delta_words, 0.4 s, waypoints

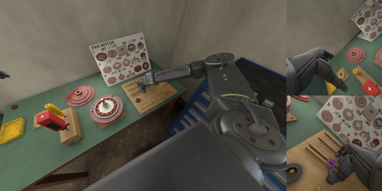R -16 547 465, 0 100 0, -55 0 84, 25, tips 13 13 91, 13 66 92, 5 36 63, -8 33 56, -18 33 50. L -445 216 202, 0 100 0, 46 0 -89, 81, tips 13 10 103, 18 -89 104, 3 -90 105, -11 -90 102, -24 -88 86. Base. Camera 564, 0 80 60, 100 0 0

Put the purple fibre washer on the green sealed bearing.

R left 2 down 12 away 2 tipaway 0 open 1t500499500i500500500m500501500r500500500l500500501 L right 0 tipaway 0
